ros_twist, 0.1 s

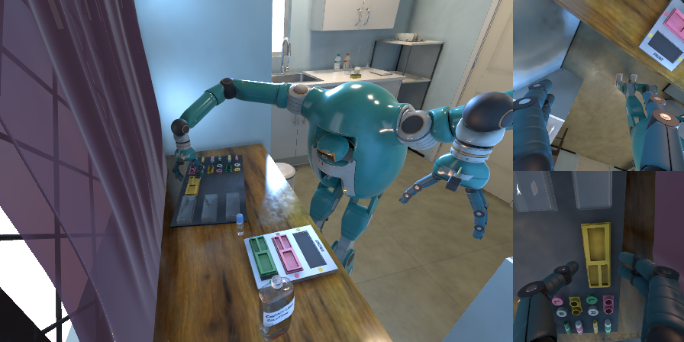R 523 -474 82, 0 0 -100, 78 -62 0, 58, tips 0 -38 145, 12 37 146, -12 37 146. L 341 398 303, 0 0 -100, 0 -100 0, 126, tips 0 75 145, 12 -74 147, -12 -74 147. Base. Camera 935 433 689, -57 -63 -53, -73 68 -2

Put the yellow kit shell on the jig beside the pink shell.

right_twist: {linear: {x: -0.026, y: -0.024, z: -0.037}, angular: {x: 0.00, y: 0.00, z: 0.00}}
right_gripper: {position: 0.058}
right_thumb: {thumb_x: 0.000, thumb_y: 0.000, thumb_z: 0.000}
right_index: {index_x: 0.000, index_y: 0.000, index_z: 0.000}
right_middle: {middle_x: 0.000, middle_y: 0.000, middle_z: 0.000}
left_twist: {linear: {x: 0.000, y: 0.000, z: 0.000}, angular: {x: 0.00, y: 0.00, z: 0.00}}
left_gripper: {position: 0.126}
left_thumb: {thumb_x: 0.000, thumb_y: 0.000, thumb_z: 0.000}
left_index: {index_x: 0.000, index_y: 0.000, index_z: 0.000}
left_middle: {middle_x: 0.000, middle_y: 0.000, middle_z: 0.000}
cmd_vel: {linear: {x: 0.000, y: 0.000}, angular: {z: 0.00}}
